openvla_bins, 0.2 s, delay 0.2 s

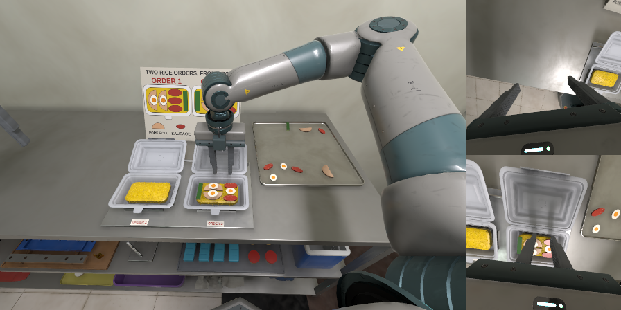R -33 47 586, 0 72 69, 100 3 -3, 37. L -595 -22 446, 0 72 69, 95 -22 24, 128. Base. Head -19 44. Camera 1347, 0 -72 -69

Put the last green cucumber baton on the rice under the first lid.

153 102 144 128 130 130 73 128 128 128 128 128 128 255 128 128 128 128 128
